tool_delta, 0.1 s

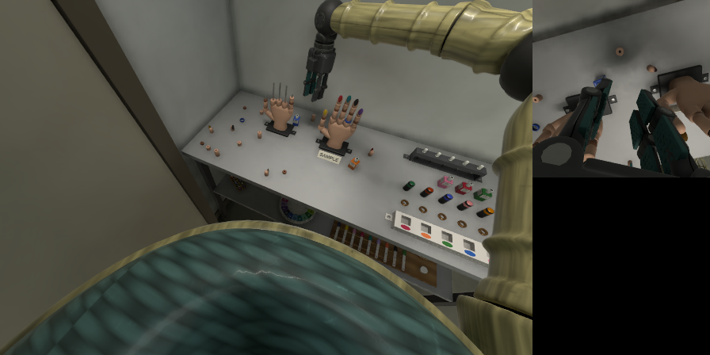R 185 437 696, -1 100 -5, 55 -4 -84, 36. Camera 1367, 0 83 56, 100 0 0

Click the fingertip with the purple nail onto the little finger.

R508510521499499481500
